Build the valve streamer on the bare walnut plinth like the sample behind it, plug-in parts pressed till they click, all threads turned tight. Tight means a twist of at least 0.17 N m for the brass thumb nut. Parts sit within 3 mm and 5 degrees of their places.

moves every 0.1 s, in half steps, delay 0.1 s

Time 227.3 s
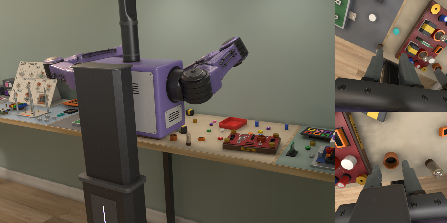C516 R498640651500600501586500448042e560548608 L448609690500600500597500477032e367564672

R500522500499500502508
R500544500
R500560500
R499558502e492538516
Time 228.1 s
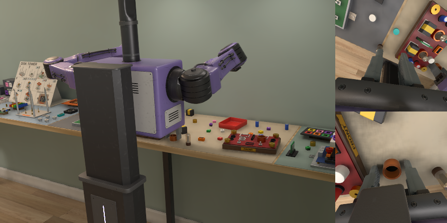C516 R498650651500600500586500448050e559554611 L448609690500600500597500477032e367564672

hold
hold
hold
R501500498500500500460
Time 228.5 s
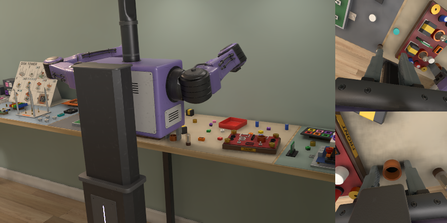C516 R498650651500600500586500448050e559554611 L448609690500600500597500477032e367564672

R501500498500500500460
R501500498500500500460
R500500500500500500490
R500494500500500500490
R500474500500500500490
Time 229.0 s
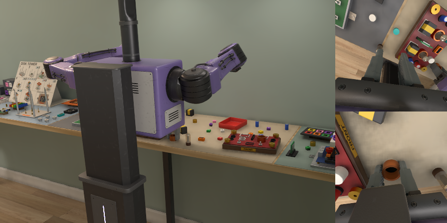C516 R498650651500600500586500448034e559554611 L448609690500600500597500477032e367564672

R505448497
R527422489500498500500e529454465
R552410478e550448443
R585418466498496499500e569454422
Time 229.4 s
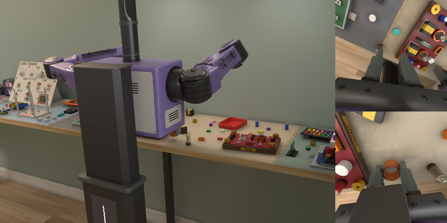C516 R501641650500600500586500449034e563548607 L448609690500600500597500477032e367564672

R611434457498494499500e582466404
R627454450498492499500e586480392
R634468448e588494381
R638476446498492499500e580500374
